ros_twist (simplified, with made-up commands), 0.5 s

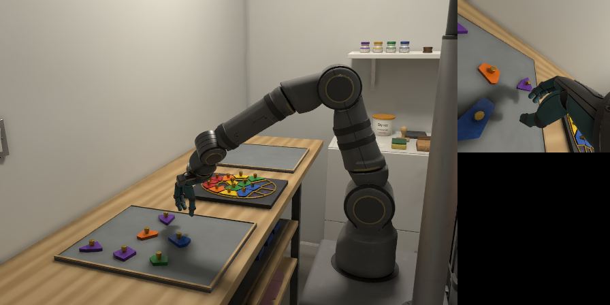R 507 10 66, 0 0 -100, 83 -56 1, 33, tips 12 17 105, 20 62 105, 5 62 105. Base. Camera 37 919 512, 34 -90 -28, -94 -35 -2

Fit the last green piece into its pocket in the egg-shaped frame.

twist: {linear: {x: -0.020, y: 0.259, z: -0.014}, angular: {x: 0.01, y: 0.00, z: 0.10}}
gripper: {position: 0.033}
thumb: {thumb_x: 0.000, thumb_y: 0.000, thumb_z: 0.000}
index: {index_x: 0.000, index_y: 0.000, index_z: 0.000}
middle: {middle_x: 0.000, middle_y: 0.000, middle_z: 0.000}
cmd_vel: {linear: {x: 0.000, y: 0.000}, angular: {z: 0.000}}
